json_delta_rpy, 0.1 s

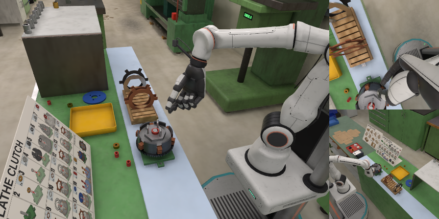R 443 -190 970, 72 40 -56, -45 -35 -82, 2, tips 21 50 176, 23 83 178, 9 62 105, -14 57 94, -30 56 84. Base. Camera 710 506 1498, -27 -77 -59, -95 30 4

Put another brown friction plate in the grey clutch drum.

{"arm": {"position": {"x": 1.4, "y": -11.7, "z": 6.3}, "rotation": {"roll": -5.4, "pitch": 0.7, "yaw": 2.7}}}
